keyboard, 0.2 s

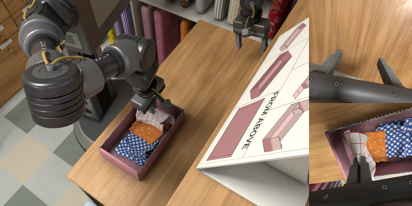R -67 780 505, 5 100 7, -57 9 -81, 3. L 291 776 747, 17 98 -12, -80 21 57, 80. Base. Camera 887, -6 83 56, 100 8 0

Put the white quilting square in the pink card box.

R> a5 f8 s8 i1 l1 x2
